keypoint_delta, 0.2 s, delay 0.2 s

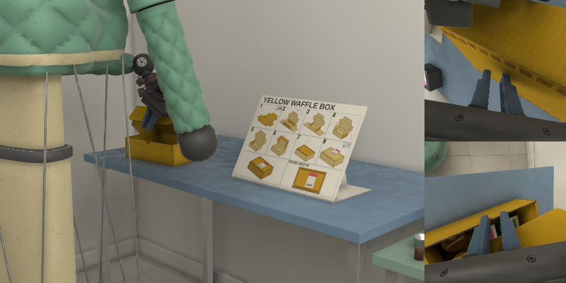R -244 368 2202, -43 88 21, -66 -47 59, 16. L -173 329 2294, 45 84 -31, -65 55 52, 16. Base. Camera 509, 0 19 98, 100 1 0

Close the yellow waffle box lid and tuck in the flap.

R496511493546493564545498551 L497506496497503501503498496 B500500500
